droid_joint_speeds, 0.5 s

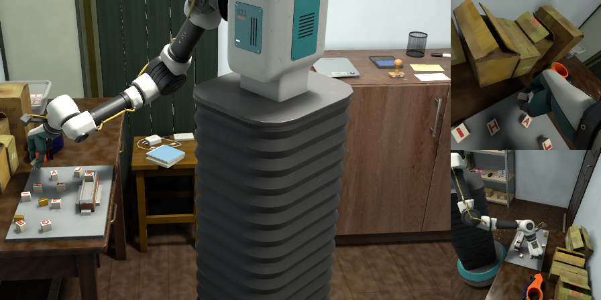R joints -4 35 77 -4 -66 104, 353 -587 816, 21 -1 -98, -6 -100 0, 5, tips 16 32 124, 16 60 125, 7 45 63, -10 42 57, -22 41 52. Torso joints 449. Base. Camera 1103 974 1712, -62 -63 -46, -72 70 1

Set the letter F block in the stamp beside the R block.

[0.34, -0.17, -0.28, -0.22, -0.19, -1.14, 1.00, -0.003, -0.007, 0.002, -0.002, 0.008, 0.002, 0.000, 0.000, 0.000, 0.000, 0.002, -0.002, -0.001, 0.002, -0.001, 0.000, 0.000, 0.000, 0.000]
